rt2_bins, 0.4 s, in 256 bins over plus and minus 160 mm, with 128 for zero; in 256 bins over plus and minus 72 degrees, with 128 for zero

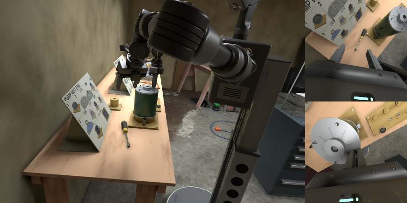R 450 -88 220, 0 0 -100, -4 -100 0, 9. L 475 284 318, 35 -35 -87, -71 -71 0, 65. Base. Camera 179 981 575, 23 -89 -39, -95 -29 10

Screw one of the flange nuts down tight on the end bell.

0 128 128 129 127 127 45 239 128 128 128 128 128 128 105 128 128 128
